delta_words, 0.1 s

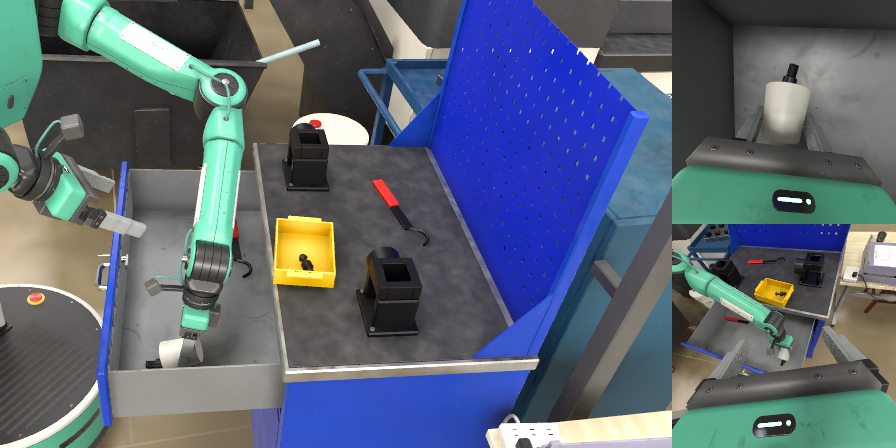R -235 661 817, 65 62 44, 57 -1 -82, 110. L -158 1090 913, -18 96 -22, -9 21 97, 57. Camera 1809, 8 62 78, 99 -13 0

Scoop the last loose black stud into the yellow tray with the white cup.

R right 0 tipaway 0 L left 6 down 1 away 6 tipaway 0 close 10
